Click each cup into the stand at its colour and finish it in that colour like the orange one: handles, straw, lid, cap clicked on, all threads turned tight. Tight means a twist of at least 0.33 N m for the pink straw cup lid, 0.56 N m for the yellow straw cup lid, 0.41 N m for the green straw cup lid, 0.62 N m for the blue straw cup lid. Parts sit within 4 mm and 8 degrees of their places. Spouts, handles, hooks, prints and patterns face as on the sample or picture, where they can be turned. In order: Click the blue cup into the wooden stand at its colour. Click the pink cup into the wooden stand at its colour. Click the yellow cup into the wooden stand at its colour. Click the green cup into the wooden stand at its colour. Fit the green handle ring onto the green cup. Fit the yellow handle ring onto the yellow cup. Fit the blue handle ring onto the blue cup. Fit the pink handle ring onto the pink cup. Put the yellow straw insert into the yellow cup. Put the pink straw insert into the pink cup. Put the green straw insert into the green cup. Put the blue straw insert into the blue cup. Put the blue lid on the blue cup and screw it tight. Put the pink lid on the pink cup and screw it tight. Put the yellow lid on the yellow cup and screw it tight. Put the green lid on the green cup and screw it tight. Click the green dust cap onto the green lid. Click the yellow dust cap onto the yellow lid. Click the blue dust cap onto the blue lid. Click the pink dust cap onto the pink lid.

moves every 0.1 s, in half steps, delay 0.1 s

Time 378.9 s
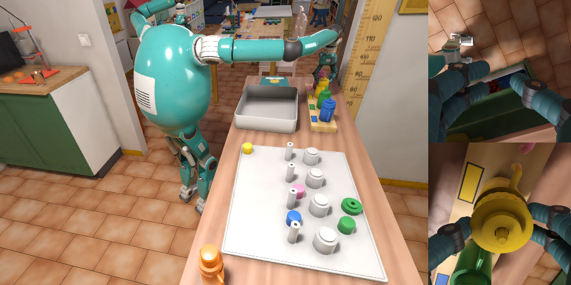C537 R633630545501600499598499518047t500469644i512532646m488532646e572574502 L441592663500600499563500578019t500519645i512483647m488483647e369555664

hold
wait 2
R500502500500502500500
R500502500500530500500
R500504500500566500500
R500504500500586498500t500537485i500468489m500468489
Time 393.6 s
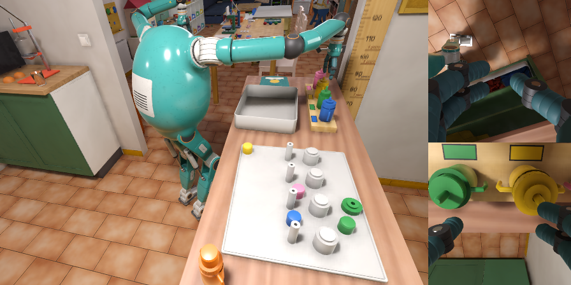C537 R633615529502600500518500598070t500456645i512543646m488543646e570568492 L445592655500600499566500575019t500519645i512483647m488483647e372555660

B463471470
B459469467
B457467465
B456466464
B455466463
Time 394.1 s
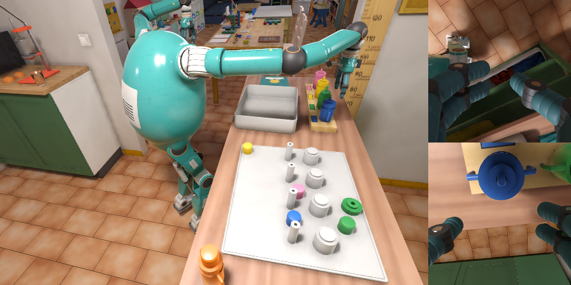C537 R625615479502600500530500595070t500456645i512543646m488543646e559568452 L454592626500600500575500567019t500519645i512483647m488483647e382555641

B456466464
B458468466
B461470469
B465473472
B471477476
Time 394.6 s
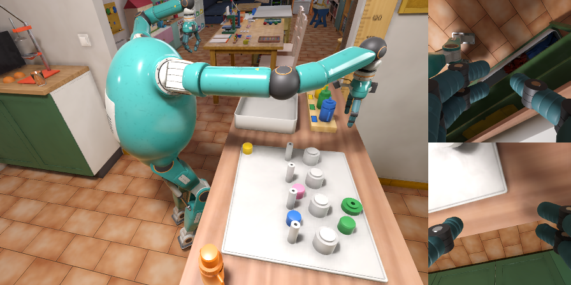C537 R609615423502600500543499590070t500456645i512543646m488543646e538568401 L460591592500600500583500556019t500519645i512483647m488483647e392555615

B477482480
B483487485
B489492491
hold
hold
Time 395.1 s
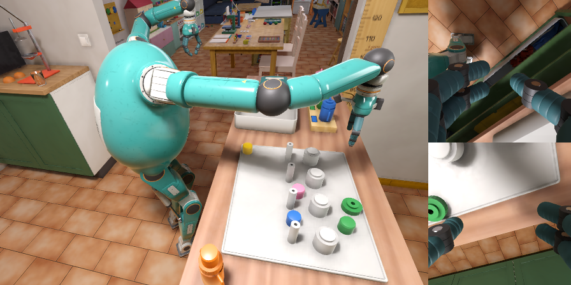C537 R602615404502600500547499588070t500456645i512543646m488543646e530568386 L461591581500600500586500551019t500519645i512483647m488483647e395555607

hold
hold
hold
hold
hold
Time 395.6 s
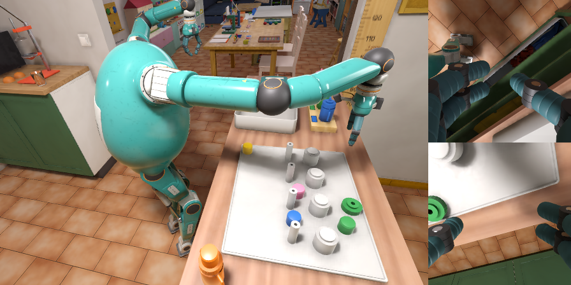C537 R602615405502600500547500588070t500456645i512543646m488543646e530568387 L461591582500600500586500552019t500519645i512483647m488483647e395555607

hold
R498506488500498500500
R494516473500494500500
R491528451500488500500
R488540431500482500500
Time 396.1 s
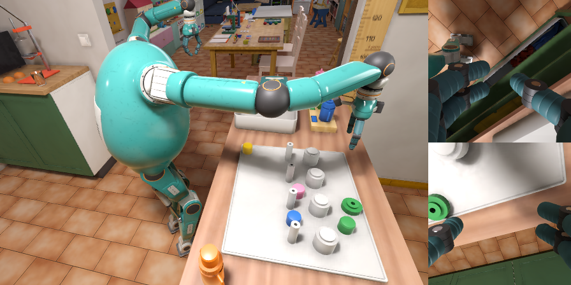C537 R602618401502600500544500590070t500456645i512543646m488543646e529569385 L461592582500600500586500552019t500519645i512483647m488483647e395555607

R486548415500474502500
R484554405500468502500
R484560405500468500500
R486564413500470500500
R488562427498474500500
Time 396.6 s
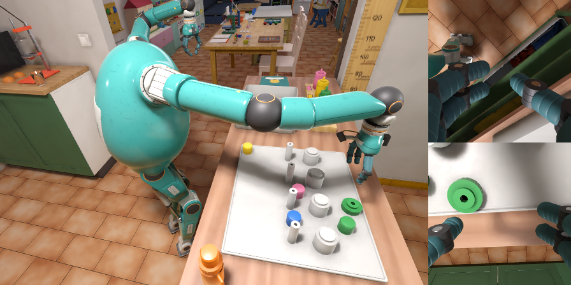C537 R598632377501600500520500598070t500456645i512543646m488543646e523572375 L461592582500600500586500552019t500519645i512483647m488483647e395555607

R490560443498478500500
R492556461500486500500
R497548476500494500500
R498534488
R500524498
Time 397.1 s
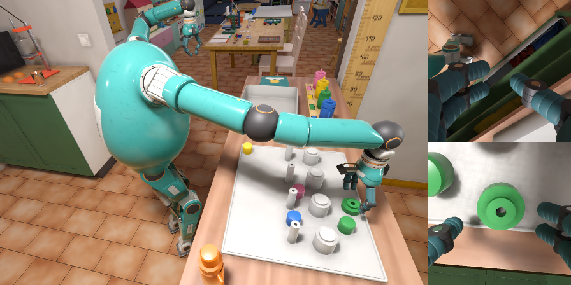C537 R595647365500600500506500600070t500456645i512543646m488543646e521579373 L461592582500600500586500552019t500519645i512483647m488483647e395555607

R500512500
hold
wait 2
R500510502
R502520502
R502526502
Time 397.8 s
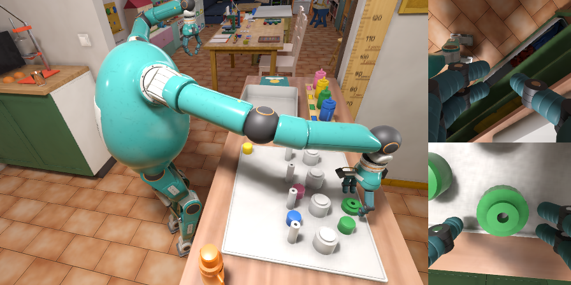C537 R595650365500600500506500600070t500456645i512543646m488543646e522581374 L461591582500600500586500552019t500519645i512483647m488483647e395555607

R500524502
R498518500
R500512500
hold
hold
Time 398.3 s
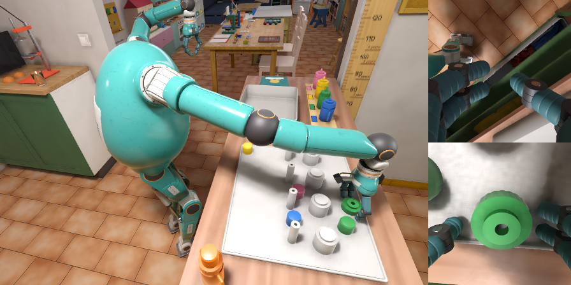C537 R596656366500600500506500600070t500456645i512543646m488543646e522584375 L461592582500600500586500552019t500519645i512483647m488483647e395555607

hold
R500502498t500509500i500491500m500491500
Rt500513500i500488500m500488500
Ri500488500m500488500
Rt500504500i500497500m500497500
Rt500510498i500493499m500492499
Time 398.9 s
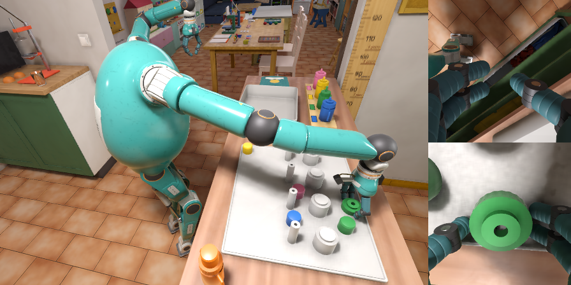C537 R596656365500600500506500600051t500466645i512534646m488534646e522584376 L461592582500600500586500552019t500519645i512483647m488483647e395555607

Rt500525493i500482496m500481496
Rt500538484i500471491m500470490
R500488500i500471491m500470490
R500470500t500538483i500468490m500467489
R500440500
R500416500t500537484
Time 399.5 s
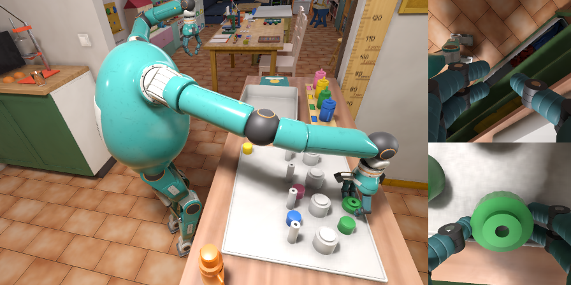C537 R596651365500600500506500600047t500469644i512532646m488533646e522580374 L461592582500600500586500552019t500519645i512483647m488483647e395555607

R500398502
R500392502
R500394500
R500404500
R500428500
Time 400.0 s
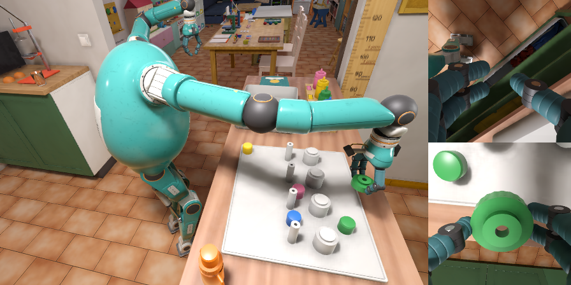C537 R596626366501600500506500600047t500469644i512532646m488533646e521570372 L461592582500600500586500552019t500519645i512483647m488483647e395555607

R500454500
R500480500
R500494500
hold
hold
B502502504
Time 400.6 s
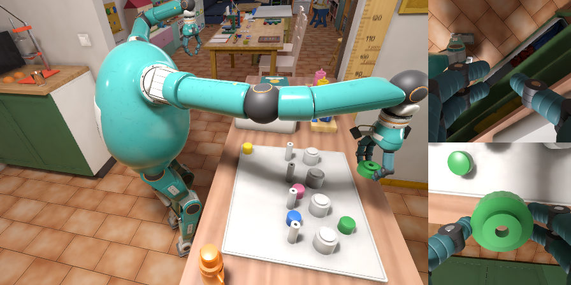C537 R596615366500600500506500600047t500469645i512532646m488533646e522565373 L461592582500600500586500552019t500519645i512483647m488483647e395555607

B508506515
B516513530
B524520546
B530525558
B534528565
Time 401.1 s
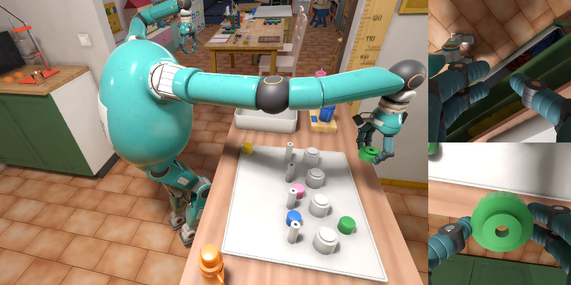C537 R607615387500600500498500600047t500469645i512532646m488533646e533565389 L455591591500600500581500559019t500519645i512483647m488483647e387555612

B535530569
B535530569
B532528564
B528524555
B523519544
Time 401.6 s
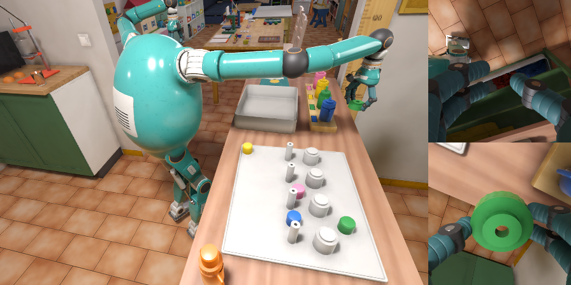C537 R632615467500600500470500595047t500469644i512532646m488533646e561565452 L430592622500600499562500578019t500519645i512483647m488483647e356555622

B515513530
B507506514
hold
hold
hold
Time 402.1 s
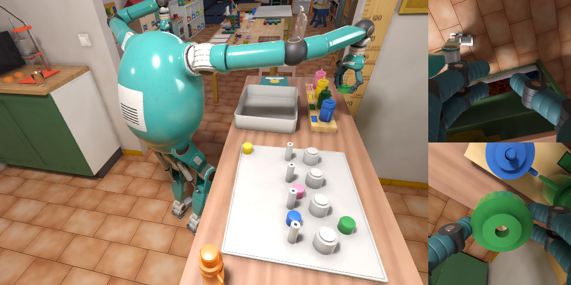C537 R634615489500600500463500593047t500469644i512532646m488533646e564565465 L421592629500600499556500583019t500519645i512483647m488483647e350555623

hold
R499500504
hold
hold
hold
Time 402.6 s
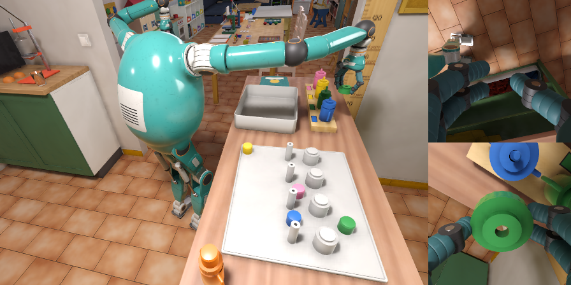C537 R634615488500600500463500593047t500469645i512532646m488533646e564565464 L421592628500600500556500583019t500519645i512483647m488483647e350555623

hold
R497498511500470500500
R494498521500438500500
R494498525500420500500
R494498525500412500500
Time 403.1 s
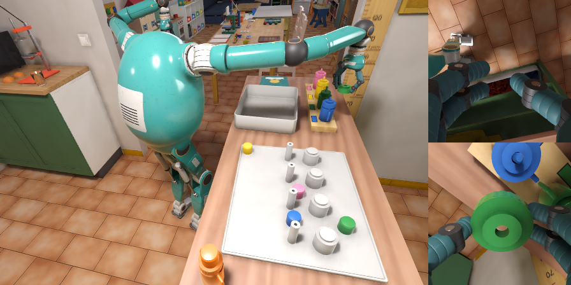C537 R634615491500600500437500578047t500469644i512532646m488533646e564565465 L421592628500600500556500583019t500519645i512483647m488483647e350555623

R492500525500410500500
R493500523500410500500
R496498522500408500500
R496498520501408498500
R494500519501410498500
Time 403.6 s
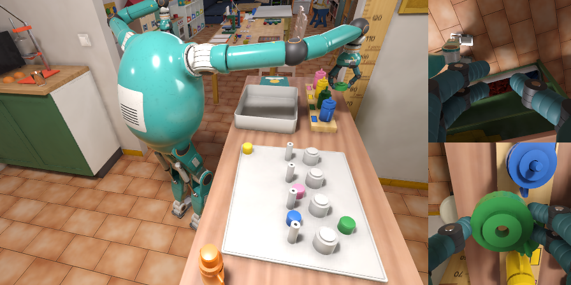C537 R632614498500600501400500503047t500469644i512532646m488533646e564565467 L421592628500600500556500583019t500519645i512483647m488483647e350555623

R494500519498410499500
R496500520498408499500
R496500520500408500500
R495500517500410500500
R495498517500410500500
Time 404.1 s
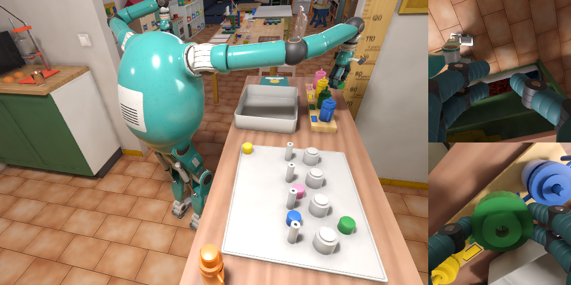C537 R631615502500600500426500433047t500469644i512532646m488533646e565566469 L421592628500600500556500583019t500519645i512483647m488483647e350555623

R495498517500408500500
R494500519500408500500
R494500519500410500500
R496500520500408500500
R496500520500408500500
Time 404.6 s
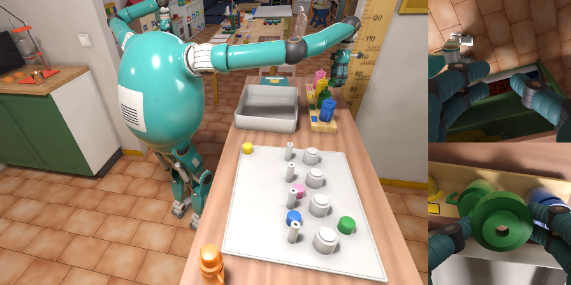C537 R629614508499600500511500401047t500469644i512532646m488533646e565566472 L421592628500600500556500583019t500519645i512483647m488483647e350555623

R494500519500410500500
R494500519500408500500
R494504519498408499500
R494508519498410499500
R496512520500410500500
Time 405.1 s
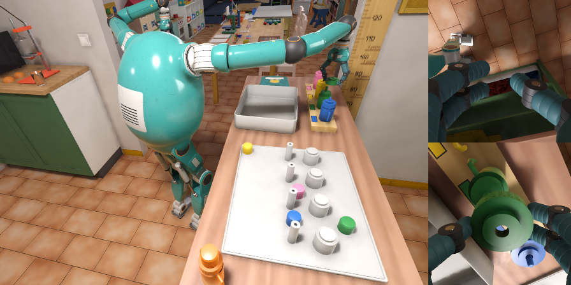C537 R628615513500600499578500437047t500469644i512532646m488533646e565566474 L421592628500600500556500583019t500519645i512483647m488483647e350555623

R497518516500408500500
R497524511500412500500
R498524508500434500500
R499520504500458500500
R499512502500480500500
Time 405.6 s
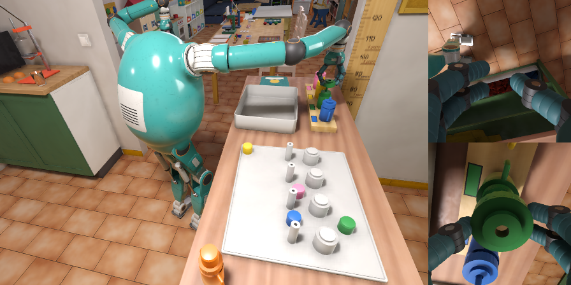C537 R627620517500600499599500514047t500469644i512532646m488533646e566569475 L422592628500600500556500583019t500519645i512483647m488483647e350555623

R500504500500494500500
hold
hold
R499502498502500499500
R495504494
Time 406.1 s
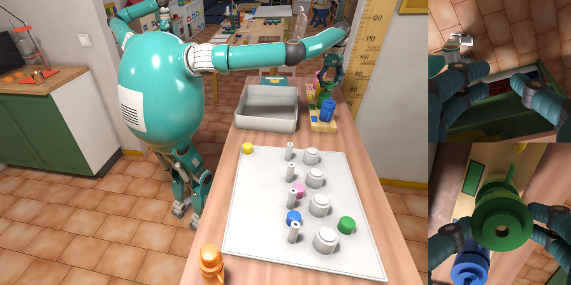C537 R627621517500600499598500520047t500469644i512532646m488533646e566569475 L421592628500600500556500583019t500519645i512483647m488483647e350555623

R495506494502500499500
R497508497
R498510499
R499510502
R499510502
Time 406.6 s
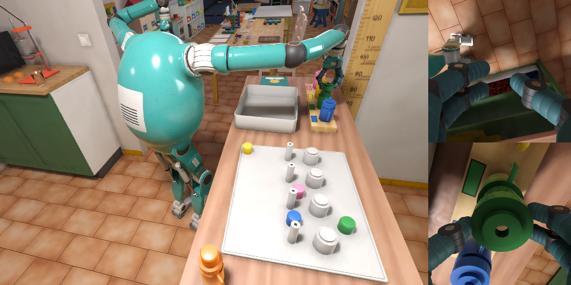C537 R626623516501600501598499520047t500469644i512532646m488533646e565569471 L421592628500600500556500583019t500519645i512483647m488483647e350555623

R500512500
R500512500
R500510500
R500510500
R500510500
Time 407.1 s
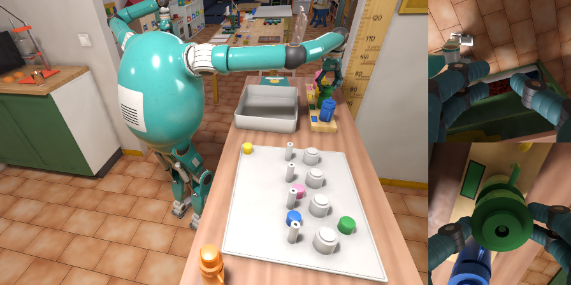C537 R626626516501600501598499520047t500469645i512532646m488533646e565571471 L421592628500600500556500583019t500519645i512483647m488483647e350555623

R500510500
R500510500
R500510500
R500510500
R501510498
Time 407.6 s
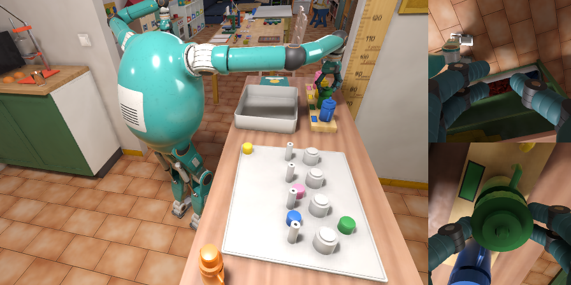C537 R626629516501600501598499520047t500469644i512532646m488533646e565572471 L421592628500600500556500583019t500519645i512483647m488483647e350555623

hold
hold
R502500501
R501500498
R501502498
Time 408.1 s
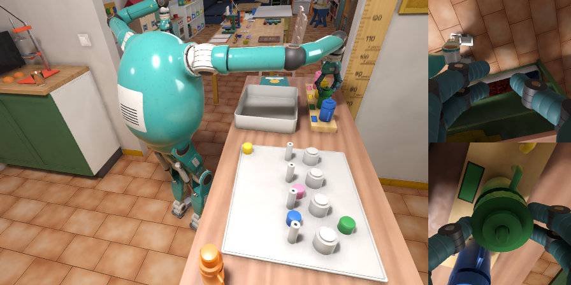C537 R626629516501600501598499520047t500469644i512532646m488533646e565572471 L421592628500600500556500583019t500519645i512483647m488483647e350555623

hold
hold
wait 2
R501502498500522500500
R501504498500558500500
R501504498502580501500
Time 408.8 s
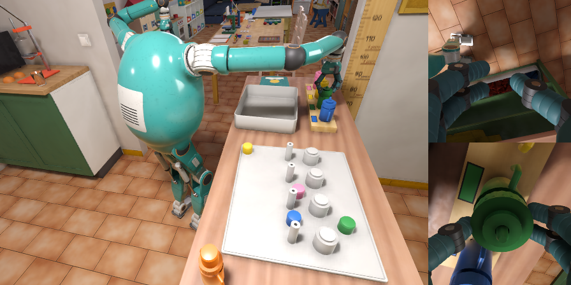C537 R626629516501600501599499514047t500469644i512532646m488533646e565572471 L421592628500600500556500583019t500519645i512483647m488483647e350555623

R501504498502588501500
R501506498502588501500
R501506498502588501500
R501504498501588502500
R501504496501588502500
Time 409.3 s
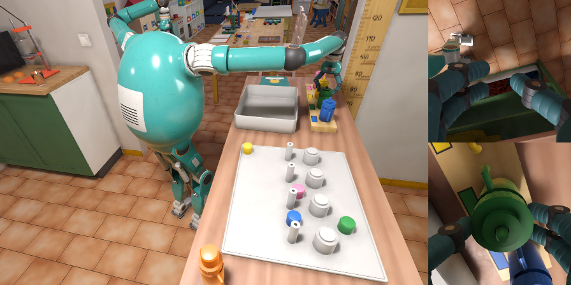C537 R626630517502600501575499434047t500469644i512532646m488533646e565572471 L421592628500600500556500583019t500519645i512483647m488483647e350555623

R501506496502590501500
R501506496502590501500
R501504496501588502500
R501506496501588502500
R501506496502588501500
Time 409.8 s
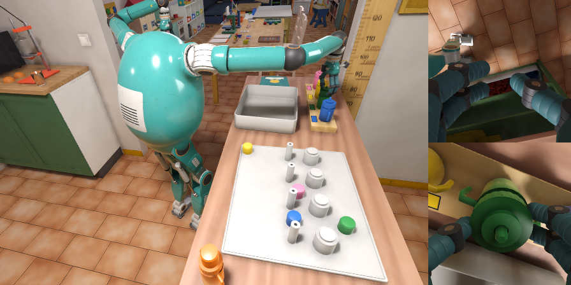C537 R626630517502600500510500401047t500468645i512532646m488533646e565572472 L421592628500600500556500583019t500519645i512483647m488483647e350555623

R499506496504588501500
R499506496504588501500
R501506496504588501500
R501506496502588501500
R499506496502588501500
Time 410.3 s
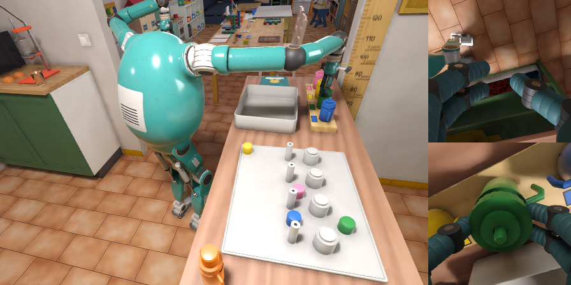C537 R627630517502600500429501430047t500468645i512531646m488532646e565573472 L421592628500600500556500583019t500519645i512483647m488483647e350555623

R499506496502588501500
R499506496504588501500
R499506496502588501500
R499506496502588501500
R499506496502590499500
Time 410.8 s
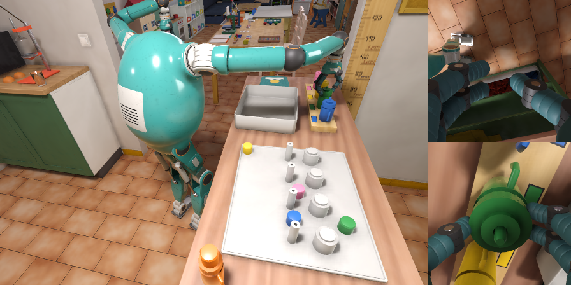C537 R627630516501600500400501504047t500468645i512531646m488532646e565573472 L421592628500600500556500583019t500519645i512483647m488483647e350555623

R499504496501590498500
R499506496500588500500
R499506496502588501500
R499504496502588501500
R499506498500588500500
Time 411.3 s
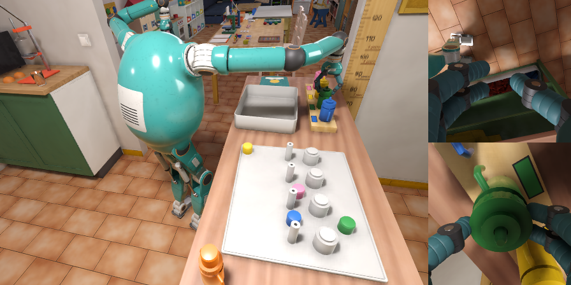C537 R627630516502600501435500576047t500468645i512531646m488532646e565573471 L421592628500600500556500583019t500519645i512483647m488483647e350555623

R499506498500588500500
R499506498502588501500
R499506498501588502500
R499506498501588502500
R499504498502588501500
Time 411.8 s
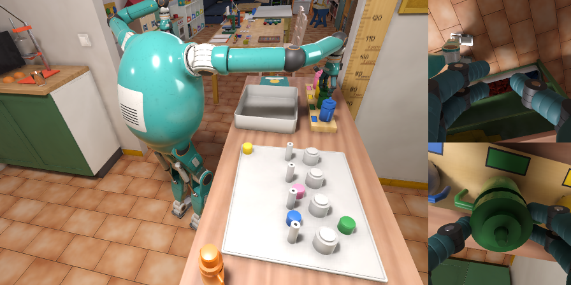C537 R626630516502600501503499600047t500468645i512532646m488533646e565573471 L421592628500600500556500583019t500519645i512483647m488483647e350555623

R499504498502582501500
R499504498500552500500
hold
hold
hold
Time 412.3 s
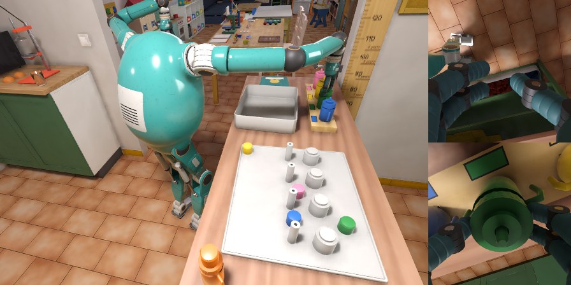C537 R626630516502600500556499583047t500469644i512532646m488533646e565573471 L421592628500600500556500583019t500519645i512483647m488483647e350555623

R499502498500498500500t500520495i500483496m500483496
R499500498500494500500t500499500i500499500m500499500
R501500498500490500500t500498500i500501500m500501500
R501500498500482500500t500497500i500502500m500502500
R501500498500448500500t500497500i500503500m500503500
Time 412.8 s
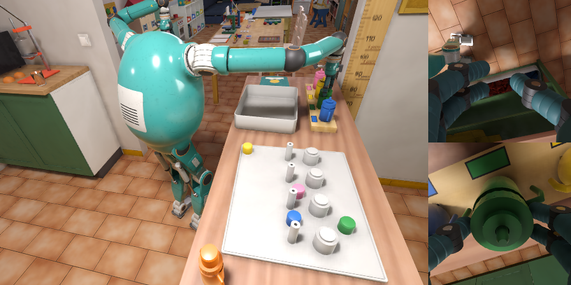C537 R626630516502600501551499586051t500466645i512535646m488535647e565573471 L421592628500600500556500583019t500519645i512483647m488483647e350555623

R501500498498412499500t500493500i500506500m500506500
R500500500498396499500i500506500m500506500
R499500502498392499500t500495501i500505500m500503500
R501500502498392499500i500502500
R502500501498392499500i500499500
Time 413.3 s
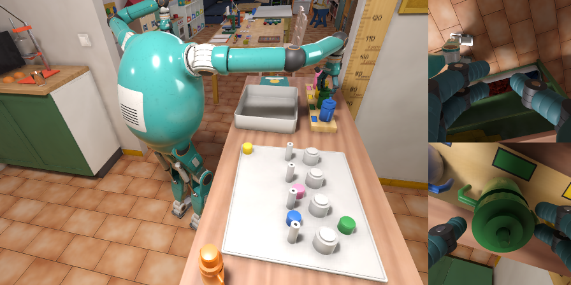C537 R626630516501600501469500595065t500459645i512541647m488541647e565573471 L421591628500600500556500583019t500519645i512483647m488483647e350555623

R502502501499392498500i500499500
R499502502499392498500
R500500500496392499500
R500500500496392499500
R499500502498392499500
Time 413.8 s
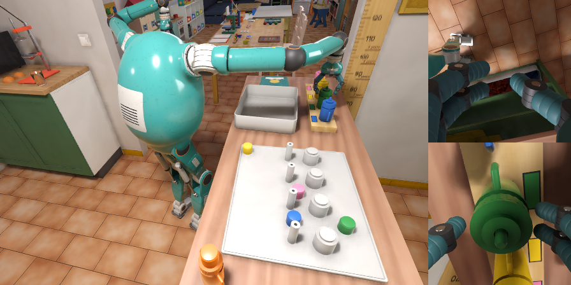C537 R627630516501600500403501524065t500459646i512541647m488541647e565573471 L421591628500600500556500583019t500519645i512483647m488483647e350555623

R499500502498392499500
R499500502498392499500
R499500502498392499500
R500500500498392499500
R500502500499392498500
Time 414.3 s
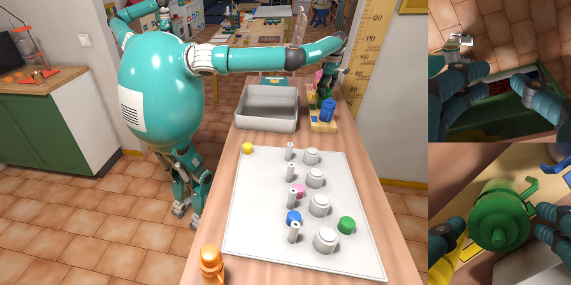C537 R626630516501600500429501430065t500459646i512541647m488541647e565573472 L421592628500600500556500583019t500519645i512483647m488483647e350555623

R500502500499392498500
R498500499498392499500
R498500499498392499500
R500500500498392499500
R500500500496392499500
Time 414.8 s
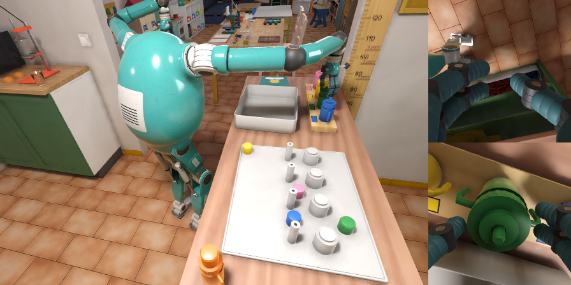C537 R626630516501600501532500405065t500459646i512541647m488541647e565572471 L421592628500600500556500583019t500519645i512483647m488483647e350555623

R498500499498394499500
R498500499498394499500
R500500500499400498500
R500500500498436499500
R501500498500478500500
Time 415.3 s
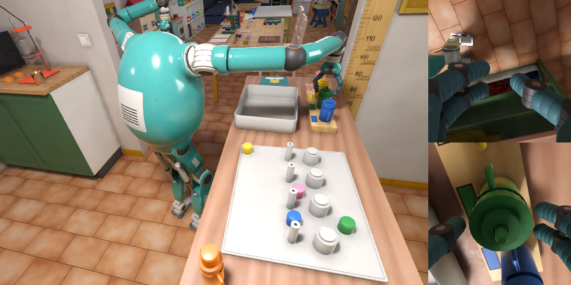C537 R626630516502600501592499461065t500459646i512541647m488541647e565572471 L421592628500600500556500583019t500519645i512483647m488483647e350555623

R500500500500496500500
hold
Rt500504500i500496500m500496500
R500500500500504500500t500512500i500488500m500488500
R500500500500506500500t500512500i500488500m500488500
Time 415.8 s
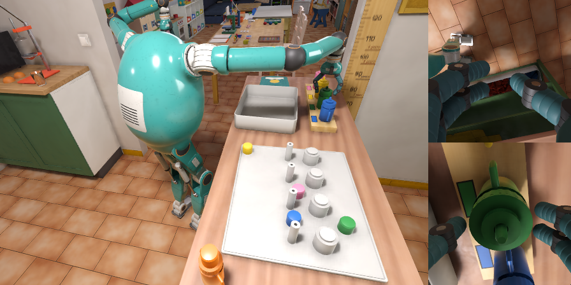C537 R626630516501600500594499465058t500462646i512538647m488537647e565572471 L421592628500600500556500583019t500519645i512483647m488483647e350555623

R500500500500510500500t500507500i500493500m500493500
R500500500500516500500t500510498i500493499m500494499
R500504500502542501500t500525491i500482495m500483495
R502506501502572501500t500538483i500471491m500472491
R502506501502586501500t500538483i500470490m500472491
